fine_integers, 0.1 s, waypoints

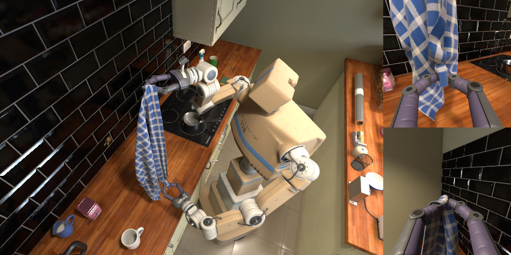R 560 -48 1709, 97 21 10, 21 -98 1, 0, tips 0 -4 146, 0 6 147. L 555 33 1127, 37 -93 -5, -93 -37 0, 0, tips 0 -1 143, 0 -17 144. Camera 625 515 2165, -24 -60 -77, -94 34 3
56011,-4802,170889,-20060,-2235,-22102,0,0,-421,14557,0,641,14732,55505,3292,112697,15276,-10398,14521,0,0,-100,14340,0,-1708,14428

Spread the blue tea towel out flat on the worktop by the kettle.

56012,-4792,170889,-19973,-2132,-22092,4,0,2005,13048,0,-3181,12030,55504,3302,112697,15417,-10386,14377,0,0,-2031,13006,0,1349,12768
